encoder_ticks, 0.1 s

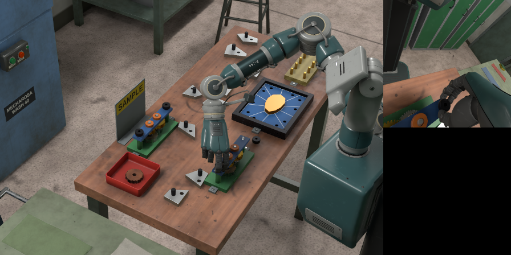R joints 113 25 -121 100 -30 61 91, 409 31 85, -1 1 -100, -72 70 1, 17, tips 15 31 124, 25 62 125, 6 63 125, -10 42 56, -22 42 51. Torso joints 640. Base. Camera -361 1112 1347, 48 -59 -65, -76 -65 3
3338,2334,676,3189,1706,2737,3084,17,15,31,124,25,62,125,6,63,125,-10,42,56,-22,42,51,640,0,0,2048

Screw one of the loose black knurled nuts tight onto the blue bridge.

3364,2363,649,3237,1709,2640,3183,3,17,50,117,22,51,122,6,52,121,-10,42,56,-22,42,51,640,0,0,2048
